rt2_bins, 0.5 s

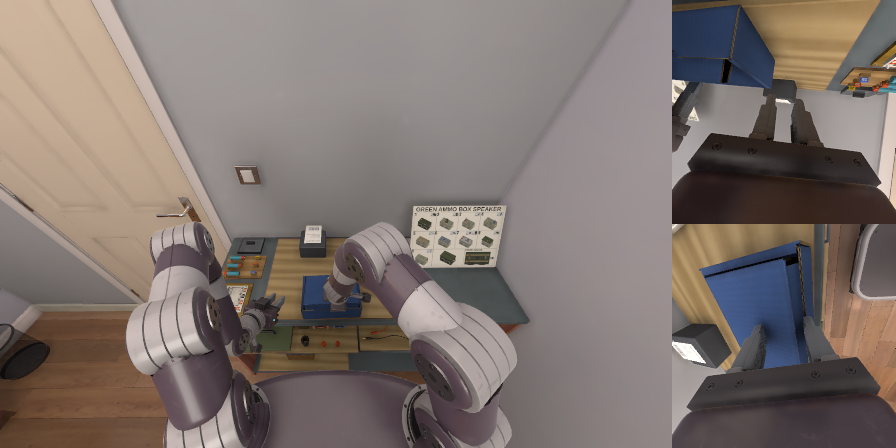R 409 -1 112, 33 1 -94, -94 -5 -33, 53. L 392 204 143, 78 -24 -57, 30 95 0, 24. Base. Camera 24 1 864, 72 0 -70, 0 -100 0

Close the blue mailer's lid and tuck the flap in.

0 124 128 124 126 161 128 81 128 128 128 128 128 128 189 128 128 128
